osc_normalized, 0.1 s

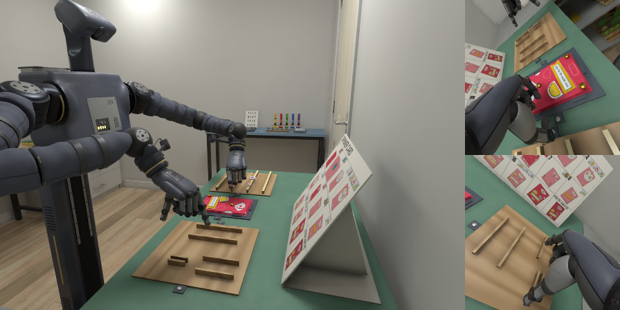R 487 -175 92, 0 0 -100, 100 7 0, 72, tips 15 -12 123, 15 105 124, 6 44 74, -10 40 66, -21 39 60. L 489 193 42, 0 0 -100, -22 98 0, 24, tips 17 -20 107, 17 -74 107, 6 -44 74, -10 -40 66, -21 -39 59. Camera 798 -727 412, -31 92 -24, 95 31 -2

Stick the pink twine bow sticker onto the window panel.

[0.000, 0.000, 0.000, 0.000, 0.000, 0.000, -0.50, 0.000, 0.000, 0.000, 0.000, 0.000, 0.000, 0.000, 0.000, 0.000, 0.000, 0.000, 0.000, 0.000, 0.000, 0.000, 0.049, 0.154, -0.003, -0.006, -0.006, -0.044, 0.52, 0.000, 0.012, -0.003, 0.000, -0.009, 0.002, 0.000, 0.000, 0.006, 0.000, 0.000, 0.009, -0.001, -0.003, 0.009]
